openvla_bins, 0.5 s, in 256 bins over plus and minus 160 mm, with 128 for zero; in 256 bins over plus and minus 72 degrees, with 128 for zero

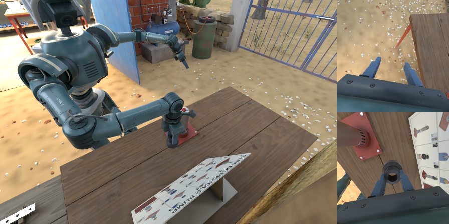R 17 119 697, 0 73 68, 45 61 -65, 37. L 129 -353 1143, 50 55 67, 23 66 -71, 64. Base. Camera 725, -1 -73 -69

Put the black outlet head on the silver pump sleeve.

147 80 122 128 102 103 67 128 128 128 128 128 128 148 128 128 128
